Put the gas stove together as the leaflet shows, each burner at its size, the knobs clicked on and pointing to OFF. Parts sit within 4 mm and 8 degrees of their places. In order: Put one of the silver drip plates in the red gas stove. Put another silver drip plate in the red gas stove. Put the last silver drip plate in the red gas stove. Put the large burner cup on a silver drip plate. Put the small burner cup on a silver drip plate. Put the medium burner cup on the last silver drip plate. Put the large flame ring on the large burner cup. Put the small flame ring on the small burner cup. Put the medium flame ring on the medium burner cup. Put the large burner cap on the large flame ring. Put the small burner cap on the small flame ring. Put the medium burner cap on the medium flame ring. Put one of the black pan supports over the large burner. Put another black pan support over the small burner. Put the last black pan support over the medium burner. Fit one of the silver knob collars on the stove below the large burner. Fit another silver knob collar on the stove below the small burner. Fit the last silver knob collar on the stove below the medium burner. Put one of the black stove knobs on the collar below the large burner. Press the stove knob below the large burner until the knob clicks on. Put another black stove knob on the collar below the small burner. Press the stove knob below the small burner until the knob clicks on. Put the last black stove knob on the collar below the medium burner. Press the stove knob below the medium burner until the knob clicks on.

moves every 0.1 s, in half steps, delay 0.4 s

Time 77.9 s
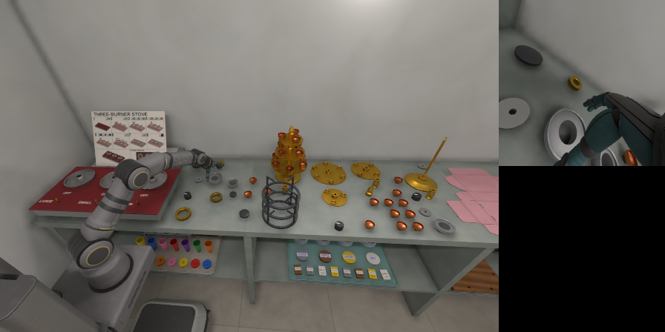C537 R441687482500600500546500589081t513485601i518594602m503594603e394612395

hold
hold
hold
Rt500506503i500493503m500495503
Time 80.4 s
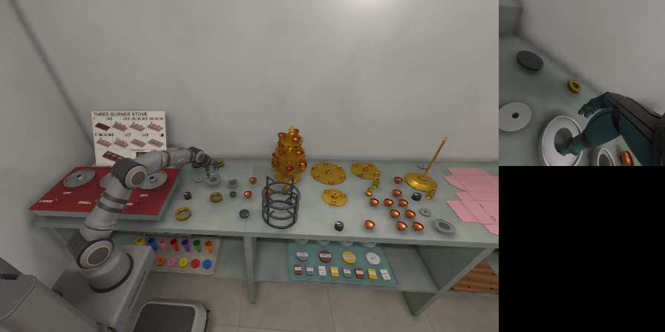C537 R439682482500600500546500589054t513508607i517572606m503578605e392609394

Rt500501499i500496500m500495500
Rt500502500m500495500
Rt500503500i500496500m500495500
Rt500504500i500496500m500495500
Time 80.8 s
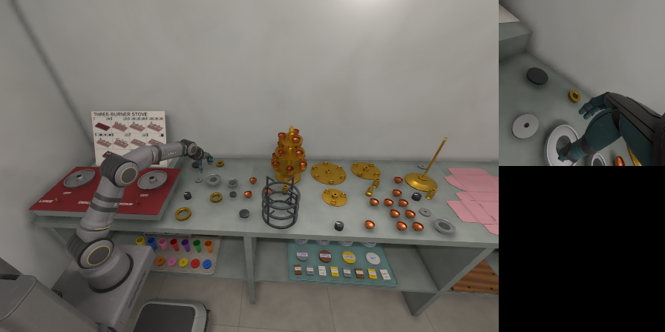C537 R432673482500600500543500590060t512501605i517573606m503573606e388604391

Ri500496500m500495500
Rt500503500i500495500m500494500
Rt500504500i500495500m500494500
Ri500495500m500494500
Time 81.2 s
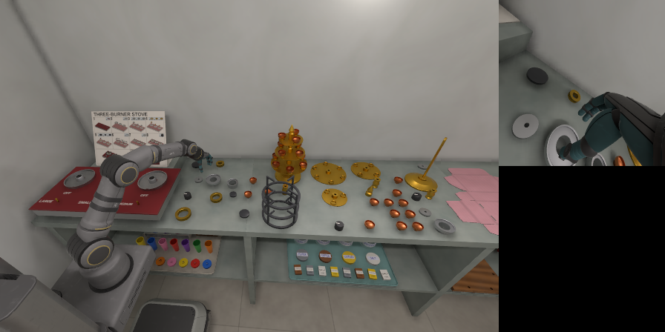C537 R433673482500600500543500590053t512503605i517570606m503568606e388604391

Rt500504500i500494500m500494500
Rt500504500i500494500m500494500
Rt500504500i500494500m500494500
Rt500505500i500494500m500494500
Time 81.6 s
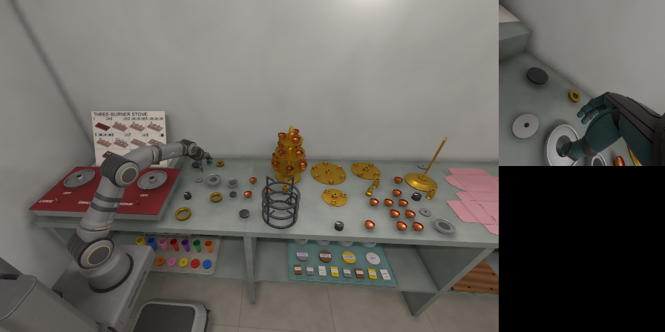C537 R433673482500600500543500590043t513507605i517564606m503561606e388604391

Rt500505500i500494500m500494500
Rt500506500i501494500m500494500
Rt500506500i501494500m500494500
Rt500507500i500494500m500494500
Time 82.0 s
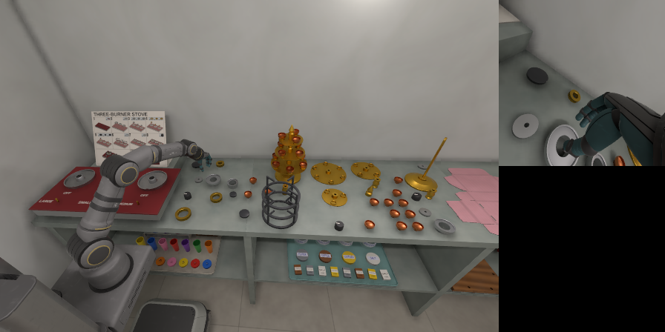C537 R433673482500600500543500590032t513511605i517557606m503554606e388604391

Rt500507500i500493500m500494500
Rt500507500i500493500
Rt500507499i500494499m500497499
R500498500t500507500i500498500m500503500
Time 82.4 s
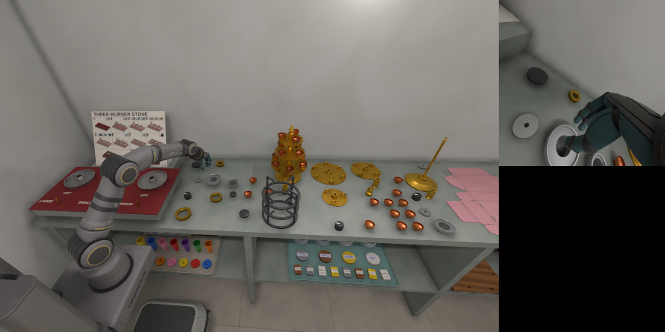C537 R433673482500600500543500590017t513518605i518550606m503546606e388604391

R501494498t500499500i500511500m500513500
R504488498t500492500i500518500m500519500
R516496495500502500500t500485500i500522500m500520500
R530516490t500482500i500521500m500520500
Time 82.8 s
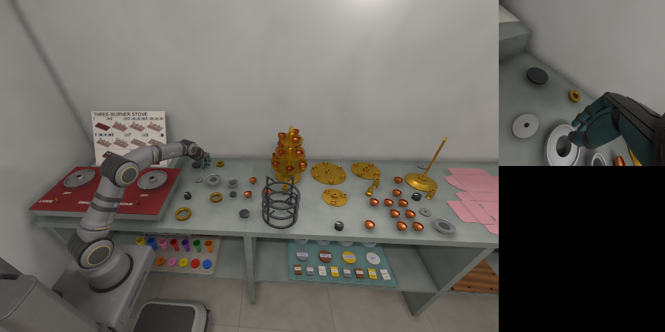C537 R433673482500600500543500590005t513525605i518543606m503542605e388604391

R536544490500504500500t500481500i500520500m500519500
R532562492500506500500t500481499i500519499m500519499
R522562494500506500500t500481498i500518498m500519499
R511552496t500481496i500518496m500519497
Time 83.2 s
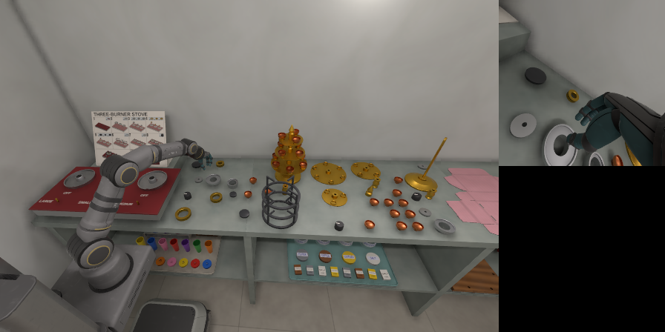C537 R434672481500600500543500590031t513517605i518561606m503561606e388604391

R504536498i500512496
R501520498
R500508500
hold
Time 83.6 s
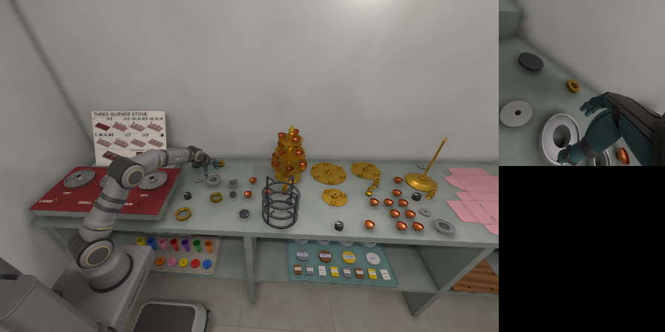C537 R439682480500600500546500589077t513495604i518585605m503584605e392607392

hold
R500510500
R500520500
R498532499
